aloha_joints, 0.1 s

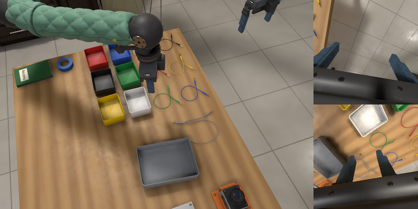R joints 84 45 -73 86 85 -98 -18, 895 -312 975, 4 5 -100, -84 54 -1, 45. L joints 93 34 -83 89 92 -98 56, 860 123 1007, 0 0 -100, 0 100 0, 110. Torso joints 574. Camera 1346 -541 1634, -47 26 -84, 48 88 0
[1.620, 0.590, -1.453, 1.562, 1.602, -1.712, 0.976, 1.00, 1.466, 0.793, -1.278, 1.504, 1.485, -1.719, -0.308, 0.41, 0.574]

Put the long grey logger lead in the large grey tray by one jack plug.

[1.621, 0.590, -1.452, 1.562, 1.603, -1.713, 0.977, 1.00, 1.458, 0.707, -1.293, 1.390, 1.449, -1.708, -0.348, 0.37, 0.574]
